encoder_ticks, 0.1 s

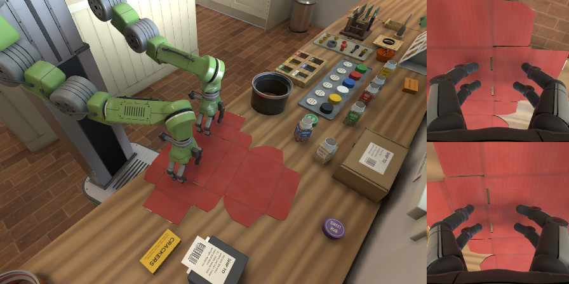R joints -14 1 43 53 40 -120 -34, 521 -94 33, 0 -1 -100, 4 100 -1, 72, tips 19 -49 147, 18 39 141, -18 38 140, -18 -38 140. L joints -10 -12 64 41 38 -113 -46, 503 122 37, 0 -2 -100, 4 100 -2, 74, tips 18 49 147, 18 -41 144, -18 -40 142, -18 37 139. Torso joints 734. Base. Camera 813 -455 727, -29 57 -77, 89 46 0
1894,2059,2537,2649,2506,686,1666,72,19,-49,147,18,39,141,-18,38,140,-18,-38,140,1939,1909,2779,2512,2480,764,1529,74,18,49,147,18,-41,144,-18,-40,142,-18,37,139,734,0,0,2048

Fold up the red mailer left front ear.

1888,2062,2534,2646,2504,690,1669,54,19,-40,142,18,28,131,-18,27,131,-18,-27,130,1945,1887,2790,2526,2484,761,1527,56,18,40,142,18,-30,131,-18,-29,131,-18,27,130,734,0,0,2048
